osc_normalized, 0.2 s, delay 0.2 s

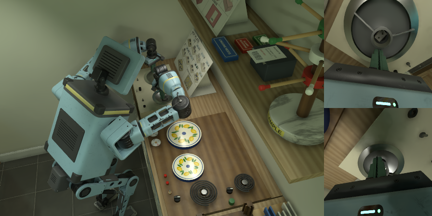R 512 -72 97, 1 1 -100, -47 88 0, 2. L 655 172 96, 0 0 -100, -100 1 0, 2. Base. Camera -423 -1165 1420, 46 54 -70, 73 -69 -6

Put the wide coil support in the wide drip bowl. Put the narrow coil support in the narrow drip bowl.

[0.001, -0.003, -0.053, -0.002, 0.007, -0.006, 1.00, -0.003, 0.000, -0.052, -0.002, 0.006, 0.001, 1.00, 0.000, 0.000, 0.000]
